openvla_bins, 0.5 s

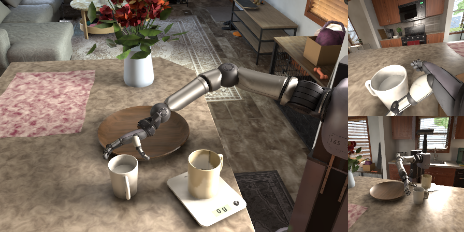R -154 140 1069, -6 90 -42, -100 -4 5, 81, tips 13 -29 91, 18 108 91, 4 108 92, -10 109 89. Camera 789, 1 -84 -54

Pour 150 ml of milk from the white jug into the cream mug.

127 148 119 128 128 128 255 128 131 131 128 125 131 128 126 131 128 126 131
